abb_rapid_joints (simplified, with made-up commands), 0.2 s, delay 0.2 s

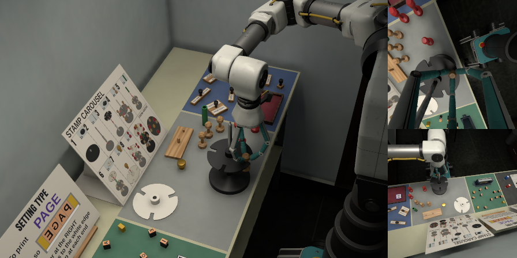R joints 74 38 -85 123 -107 93 136, 349 -59 121, 0 -1 -100, -63 78 -1, 18, tips 0 -15 199, 13 8 199, -14 8 199. Torso joints 307. Base. Camera 74 830 1140, 31 -64 -70, -91 -40 -4
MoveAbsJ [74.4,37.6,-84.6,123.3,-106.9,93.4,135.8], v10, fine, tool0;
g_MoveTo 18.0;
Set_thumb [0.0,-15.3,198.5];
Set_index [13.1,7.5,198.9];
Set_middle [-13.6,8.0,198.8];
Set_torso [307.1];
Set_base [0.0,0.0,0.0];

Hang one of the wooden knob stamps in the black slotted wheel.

MoveAbsJ [74.4,37.7,-84.6,123.4,-106.8,93.3,135.3], v10, fine, tool0;
g_MoveTo 23.5;
Set_thumb [0.0,-18.7,198.7];
Set_index [16.3,9.1,198.7];
Set_middle [-15.3,9.4,199.4];
Set_base [0.0,-0.1,0.0];
